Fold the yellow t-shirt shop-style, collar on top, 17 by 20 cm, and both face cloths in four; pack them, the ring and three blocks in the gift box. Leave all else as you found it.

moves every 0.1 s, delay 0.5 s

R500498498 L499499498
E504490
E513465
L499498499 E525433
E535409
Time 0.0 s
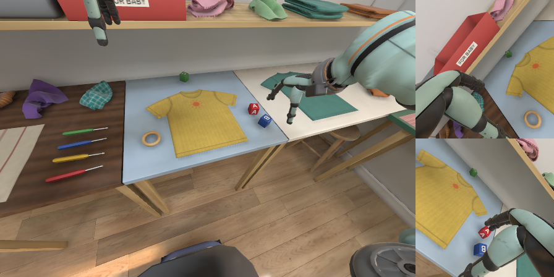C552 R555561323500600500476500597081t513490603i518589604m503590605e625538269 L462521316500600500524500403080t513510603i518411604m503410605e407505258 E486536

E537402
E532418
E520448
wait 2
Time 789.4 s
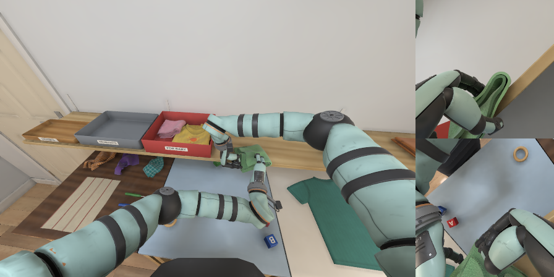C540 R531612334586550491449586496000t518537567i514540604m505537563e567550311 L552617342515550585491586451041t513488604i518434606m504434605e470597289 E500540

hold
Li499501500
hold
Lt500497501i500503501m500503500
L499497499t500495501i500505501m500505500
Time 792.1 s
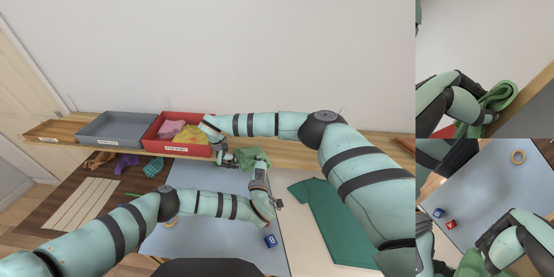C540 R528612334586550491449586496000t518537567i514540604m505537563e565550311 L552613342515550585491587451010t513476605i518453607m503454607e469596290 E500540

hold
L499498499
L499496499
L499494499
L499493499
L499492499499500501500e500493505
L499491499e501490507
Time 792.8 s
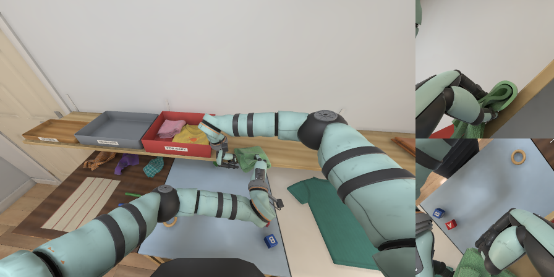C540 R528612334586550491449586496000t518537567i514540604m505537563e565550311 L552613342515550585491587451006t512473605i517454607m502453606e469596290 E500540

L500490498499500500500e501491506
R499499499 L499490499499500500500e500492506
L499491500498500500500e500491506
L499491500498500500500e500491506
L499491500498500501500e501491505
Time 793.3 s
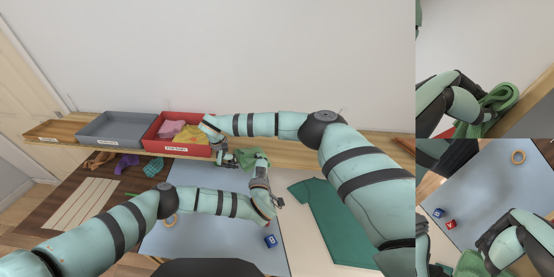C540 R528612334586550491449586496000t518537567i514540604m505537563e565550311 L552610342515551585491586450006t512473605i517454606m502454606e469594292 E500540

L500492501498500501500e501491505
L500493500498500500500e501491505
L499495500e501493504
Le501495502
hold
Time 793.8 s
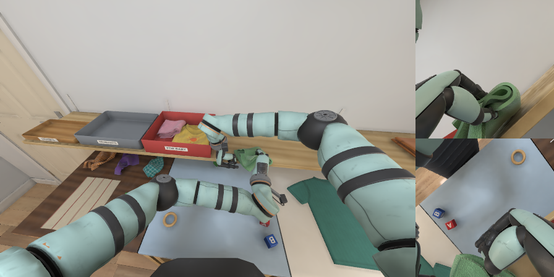C540 R528612334586550491449586496000t518537567i514540604m505537563e565550311 L552606342515554583490584447006t512473605i517454606m502454606e469589295 E500540

hold
hold
hold
R498491500501500501500
R496483503501500502500
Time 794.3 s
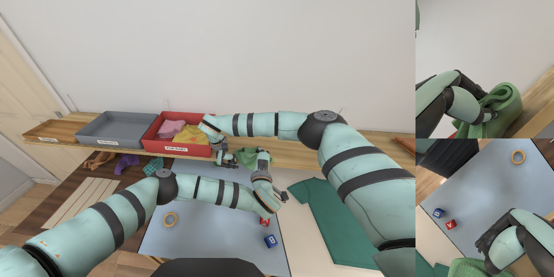C540 R528612334586550491449586496000t518537567i514540604m505537563e565550311 L552605343514556582490583445006t512473605i517454606m502454606e469586297 E500540

R495475506501501503500
R495469510502501503500
R498465514502501504500
R501463518502501506500
R504463524503501507500
R505464527503501507500
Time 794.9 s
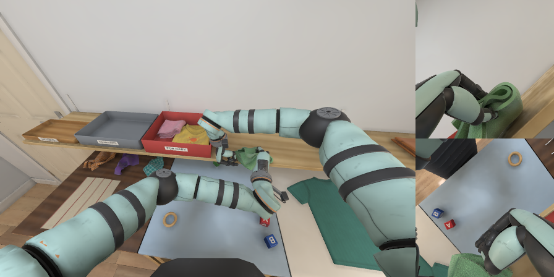C540 R527606336584553491447585498000t518537567i514540604m505537563e565546311 L552605342515556582490583445006t512473605i517454606m502454606e469586297 E500540

R507469523503502508500
R508474516503502509500
R510478508504503510500
R514481502506505512500
R519484500506506513500
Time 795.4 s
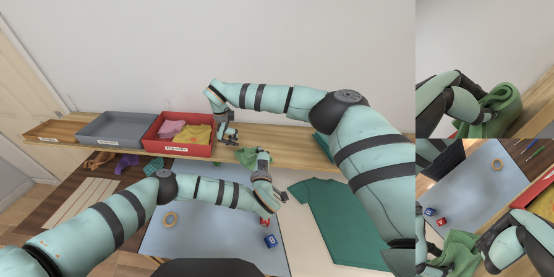C540 R527589346578562491438579502000t518537567i514540604m505537563e566538310 L552605343515556582490583445006t512473605i517454606m502454606e469586297 E500540

R523485499505506513500
R526485498505507513500
R529487497505507513500
R530489497505506513500
R530490497505506512500
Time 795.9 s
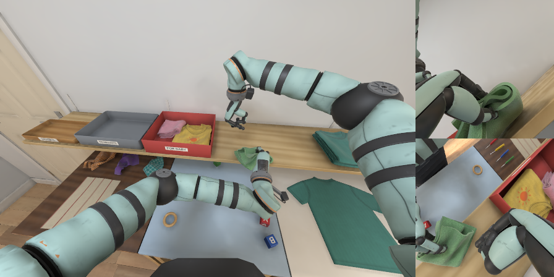C540 R535576353562578492423562514000t518537567i514540604m505537563e578534306 L552605342515556582490583445006t512473605i517454606m502454606e469586297 E500540

R529492496504506512500
R528494495504506513500
R527496495505508512500
R526498495505510510500e526517478
R526500494505510509500e524515477
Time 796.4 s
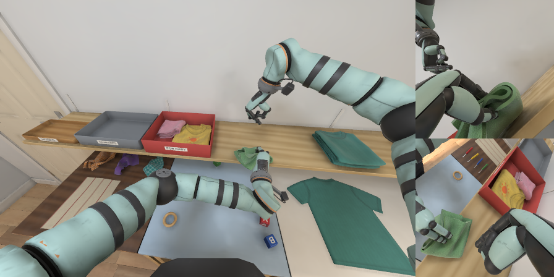C540 R550571352539592495413539529000t518537567i514540604m505537563e600537297 L552605343515556582490583445006t512473605i517454606m502454606e469586297 E500540

R525501493505511509500
R525502492504511509500
R525503491504511509500
R525505490505512509500
R525506489505512509500
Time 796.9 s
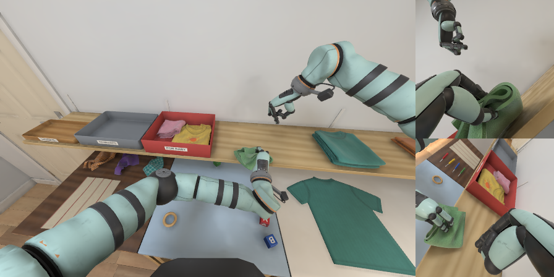C540 R565570351518598499412517545000t518537567i514540604m505537563e615545285 L551605343515556582490583445006t512473605i517454606m502454606e468586297 E500540

R525507488505511509500
R525509487505511509500
R524511487504510508500
R522510488503509507500
R517508491503508506500
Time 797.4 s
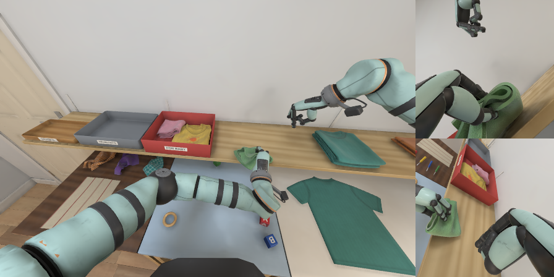C540 R579572347501600507424497564000t518537567i514540604m505537563e627549267 L551605343515556582490583445006t512473605i517454606m502454606e468586297 E500540

R511505494502506504500
R504502496
R500500498
hold
hold
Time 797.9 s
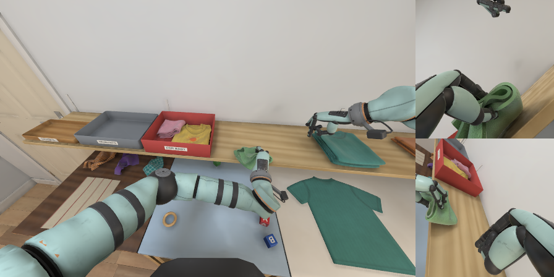C540 R591578341488598515438481576000t518537567i514540604m505537563e633546249 L551605343515556582490583445006t512473605i517454606m502454606e468586297 E500540

R500500497501501500500 L499497498
R502503495501502500500 L499496498499500500500
R504506492501504500500 L499494498
R506508490501505501500 L499492499499500500500e502491503
R507510489501506501500 L498490499498500500500e503488505
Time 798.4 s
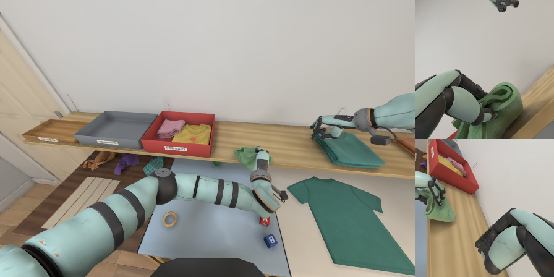C540 R593579341487598516440480578000t518537567i514540604m505537563e633546247 L551605343514556582490583445006t512473605i517454606m502454606e468586297 E500540

R507510489501507500500 L498490499498500500500e502488505
R506511489501507500500 L499490499498500500500e502490504
R505511490501506500500 L499489499498499500500e502490503
R504512490501506500500 L498488499498499500500e502489504
R504512489501507501500 L498488499498500501500e501489504
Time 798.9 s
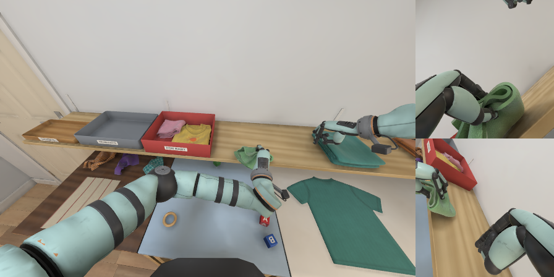C540 R596584337488597519447477582000t518537567i514540604m505537563e633539241 L551602343514558580490582443006t512473605i517455606m502454606e468583299 E500540

R504512489501507501500 L499487500498500501500e501488504
R504512488500506500500 L499487500497500500500e501487504
R503513487500506500500 L499487499497500500500e501487504
R502513488500505500500 L499485500497500501500e501485504
R501512488500505500500 L498484501496500501500e500481505
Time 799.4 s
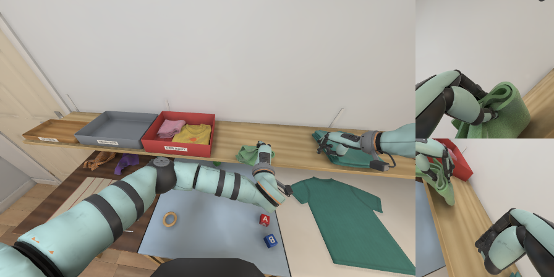C540 R599591332489597522458475587000t518537567i514540604m505537563e628524238 L551597343514561578489579440006t512473605i517455606m502454606e468578301 E500540

R501512488501506500500 L497484502496500500500e500479505
R500513489501506500500 L497484501497500500500e499482504
R499514489500505499500 L497483501497500501500
R499514490500505499500 L497483502497500501500
R498514491500504500500 L497483503497500500500
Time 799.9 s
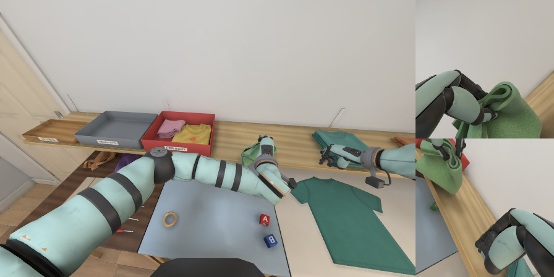C540 R602598327491597524467475591000t518537567i514540604m505537563e627522237 L551591343513565575488576436006t512473605i517455606m502454606e468572303 E500540

R497514492500504500500 L496484503497500500500
R496515493500504500500 L495483503496500501500
R495515494500504500500 L493482504496500501500
R494514494500503500500 L493483504497500500500
R493513494500503500500 L492484504497500500500e495487503
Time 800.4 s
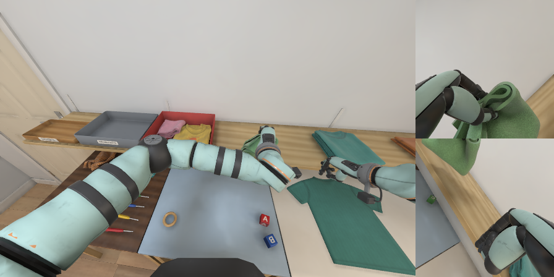C540 R602608322494596526477474594000t518537567i514540604m505537563e626521238 L550582345512570570488571431006t512473605i517455606m502454606e467563306 E500540

R494512495500503500500 L493485504497500501500
R495510496500503500500 L494488503498500501500
R496506497e509527488 L495491502498500500500
R497502498e506518490 L497494500
hold
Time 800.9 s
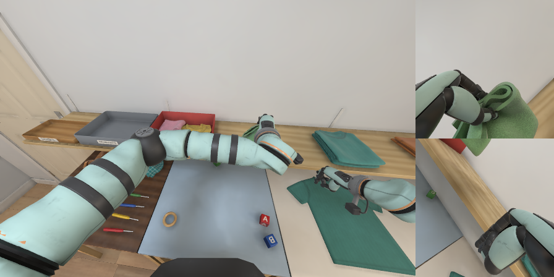C540 R600617319496596526484474595000t518537567i514540604m505537563e629528239 L547574348512575565487566426006t512473605i517455606m502454606e463557307 E500540

hold
hold
hold
hold
hold
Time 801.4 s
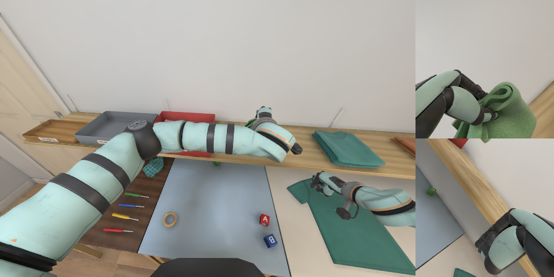C540 R599620318496597526486474596000t518537567i514540604m505537563e633538235 L546571349511577563486564424006t512473605i517455606m502454606e462555308 E500540

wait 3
L496495501
L494490503
L490486505
L487482506
L485481508
L484483509
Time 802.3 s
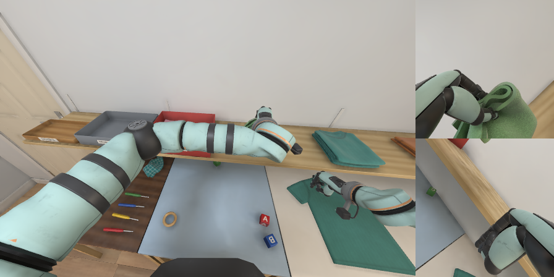C540 R599620318496597526486474596000t518537567i514540604m505537563e633538235 L545571349511577563486564424006t512473605i517455606m502454606e462555308 E500540

L482487509
L481492509
L481495509e484495502
L480496510e482495502
L479497510e481497502
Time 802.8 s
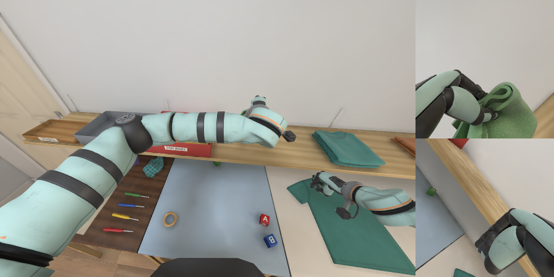C540 R599620318496597526486474596000t518537567i514540604m505537563e633538235 L539562354511577563486564424006t512473605i517455606m502454606e455550310 E500540

L477498510500501500500
L476497511
L477497510
L477498510
L476498510500501500500
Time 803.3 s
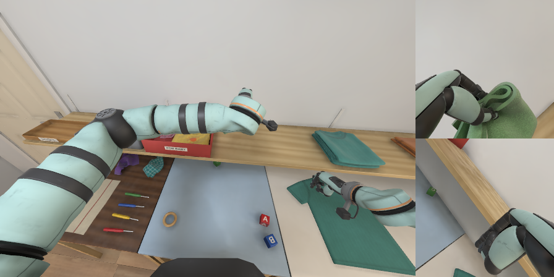C540 R599620318496597526486474596000t518537567i514540604m505537563e633538235 L529560360511577563486564425006t512473605i517455606m502454606e445548311 E500540

L476498510e478496497
R499498498 L476498510500501500500
L477498510
L477499510500501500500
L477500510
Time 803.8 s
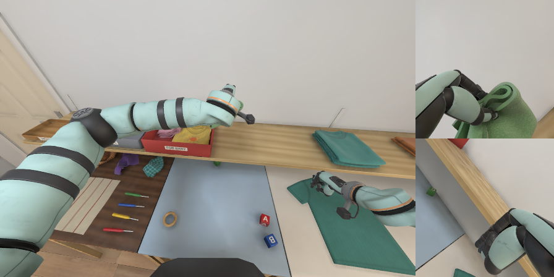C540 R599620318496597526486474596000t518537567i514540604m505537563e633537235 L517559366512577563485564425006t513473605i517455606m502454606e433548310 E500540

L478502510500501500500
L478504510500501500500e483500495
L478505509500501500500e483500495
L479505508500501500500e484502494
L481505508500501500500e487503495
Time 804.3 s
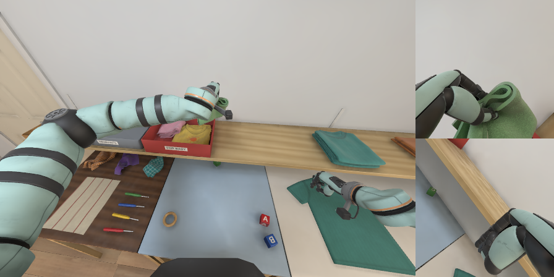C540 R599620318496597526486474596000t518537567i514540604m505537563e633538235 L505560372513577563484564425006t513473605i517455606m502454606e422548308 E500540

L485504506e489502496
L490503503500501500500
L494501501
hold
Lt502476491
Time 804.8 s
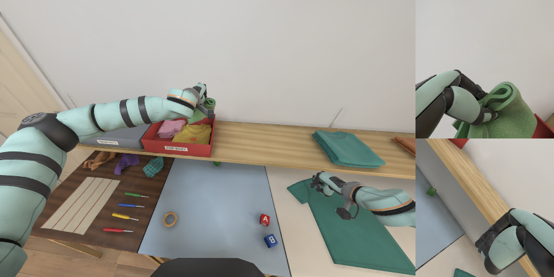C540 R599621318496597526486474596000t518537567i514540604m505537563e633538235 L494563378515577563482564426006t513473605i517455606m502454606e413549305 E500540

hold
hold
hold
hold
L498499501
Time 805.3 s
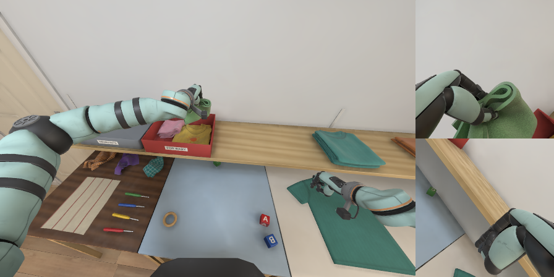C540 R599621318496597526486474596000t518537567i514540604m505537563e633538235 L491564379515577562481564426006t513473605i517455606m502454606e411549305 E500540

L498500504501501500500
L499501507501502500500
L499501510501503499500
L498502511501504499500
L497503511501504500500
L498504510501504499500
L498505509501504499500
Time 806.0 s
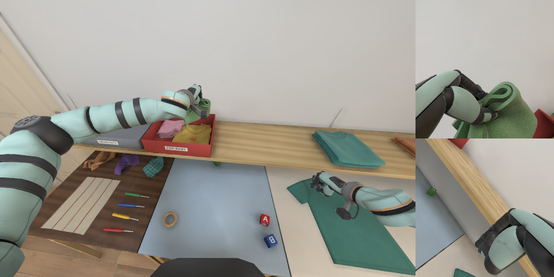C540 R599621318496597526486474596000t518537567i514540604m505537563e633538235 L491565382516576563480565426006t513473605i517455606m502454606e411550305 E500540

L498506508501504499500
L498506507501504500500
L498508507501504500500
L498510507501504500500
L498511506500504500500
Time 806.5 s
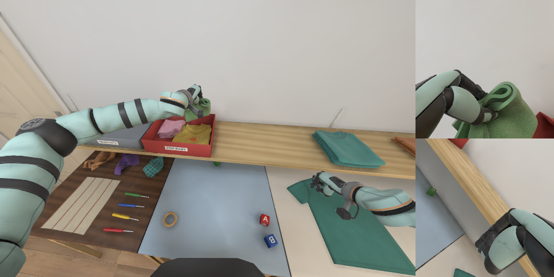C540 R599621318496597526486474596000t518537567i514540604m505537563e633538235 L491568388522575562476566429006t513473605i517455606m502455606e412552305 E500540

L498511504500504500500
L497510501500503500500e500503500
L497509498499502500500
L498508495498502500500
L497509491498502501500
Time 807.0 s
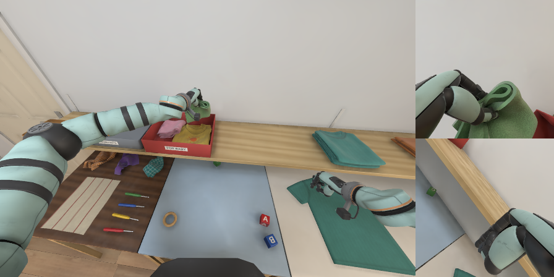C540 R599621318496597526486474596000t518537567i514540604m505537563e633538235 L491574393526574561471567432006t513473605i517455606m502455605e413555305 E500540

L497508489498502501500
L497508489497502501500
L497508489497502502500
L498507489497501502500
L498506489496501502500
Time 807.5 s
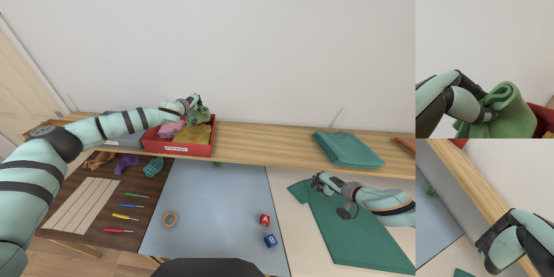C540 R599621318496597526486474596000t518537567i514540604m505537563e633538234 L490580392528576559467565432006t513473605i517455606m502455605e411557304 E500540

L497506488496501502500
L497505489496501502500
L498504490496501501500
L498502492497500501500
L498501494498500501500
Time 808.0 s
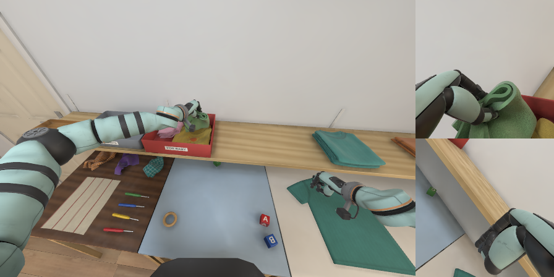C540 R599621318496597526486474596000t518537567i514540604m505537563e633538235 L490584387528579554464561429006t513473605i517455606m502455605e409557303 E500540

L499500496
hold
hold
hold
hold
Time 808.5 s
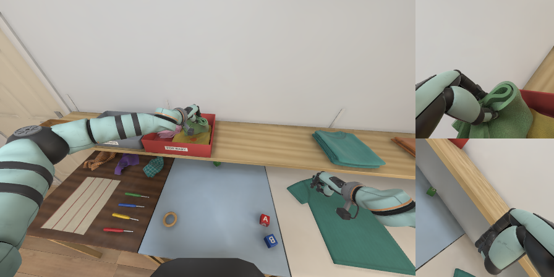C540 R599621318496597526486474596000t518537567i514540604m505537563e633538235 L489588382526584548461555426006t513473605i517455606m502455605e406555302 E500540

hold
L498496499501501500500
L498494501502503499500
L499491503503505498500
L499490504504505498500
L498490504505506498500
L498492505505507497500
L499495507505508497500
L499498509504508497500
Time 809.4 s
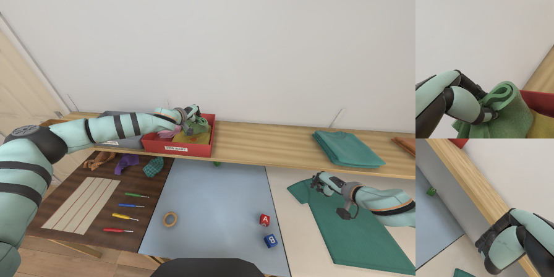C540 R599621318496597526486474596000t518537567i514540604m505537563e633538235 L489586382528582549459557428006t513473605i517455606m502455605e406554302 E500540

L499499511503508497500
L499499512503509497500
L500499512503509497500
L500500510503508497500
L499501506502507498500
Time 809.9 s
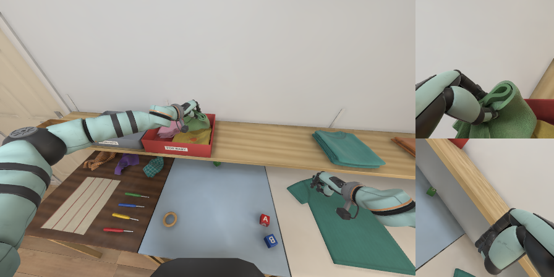C540 R599621318496597526486474596000t518537567i514540604m505537563e633538235 L489583385537577552454564438006t514473605i517455606m502455605e405555302 E500540

L498503501502505499500
L498505497
L498509494
L498508492
L498506491499499501500
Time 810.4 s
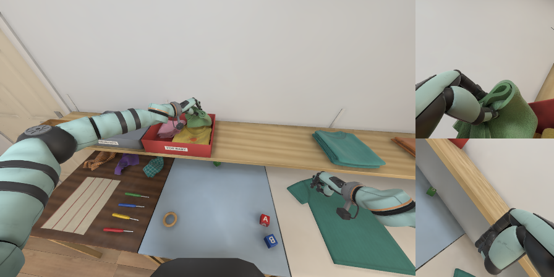C540 R599621318496597526486474596000t518537567i514540604m505537563e633538234 L490583392549572549449569449005t514473605i517455606m502455605e410556304 E500540

L498503490498498502500
L498502488498498502500
L498501487498498502500
L498501487498498502500
L498501488497497503500
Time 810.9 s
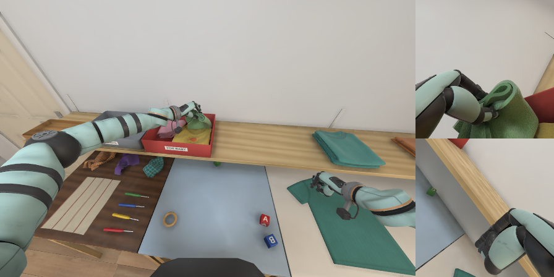C540 R599621318496597526486474596000t518537567i514540604m505537563e633538235 L490588391552571548447570452005t514473605i517455606m502455605e409560303 E500540

L498502489496497503500
L499502489496496504500
L499502489496496504500
L499502489496496504500
L498502490496496504500e499487500
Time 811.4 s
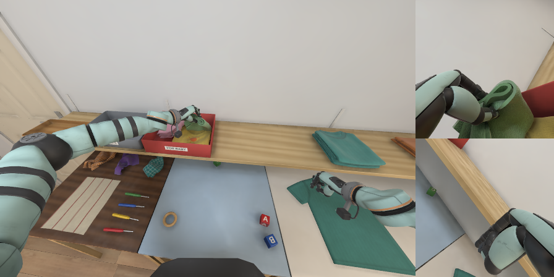C540 R599621318496597526486474596000t518537567i514540604m505537563e633538235 L489590385546575547446566447005t514473605i517455606m502455605e405559301 E500540

L498502492496497503500e501488501
L499501494497498502500e502492501
Le502496501
hold
hold
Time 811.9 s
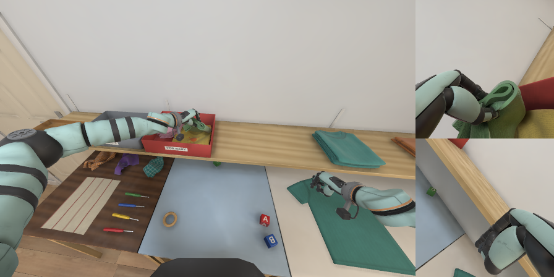C540 R599621318496597526486474596000t518537567i514540604m505537563e633538235 L489592379537582544447558438006t514473605i517455606m502455605e403554301 E500540

hold
hold
hold
hold
L498499497499499501500
